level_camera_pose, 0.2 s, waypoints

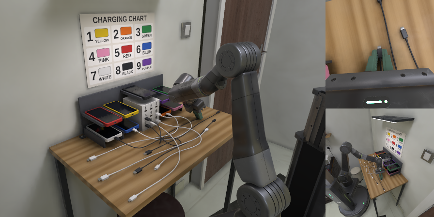R 193 519 1067, 40 86 31, 61 0 -79, 11. Camera 1384, 1 41 91, 100 -2 0
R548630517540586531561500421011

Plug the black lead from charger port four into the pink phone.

R548627517537587534567500426000
